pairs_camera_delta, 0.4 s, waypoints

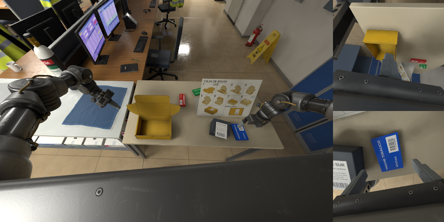R 550 102 762, 0 54 84, 100 0 0, 110. L -321 -24 752, 62 56 55, 28 -81 52, 0. Base. Head -4 57. Camera 813, 0 -54 -84

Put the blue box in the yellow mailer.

R: position x=+1 y=+53 z=+86 rotation rx=-0.1 ry=-0.4 rz=-0.6 | L: position x=+0 y=+0 z=+0 | base forward=+0 left=+0 turn_left=+0.0
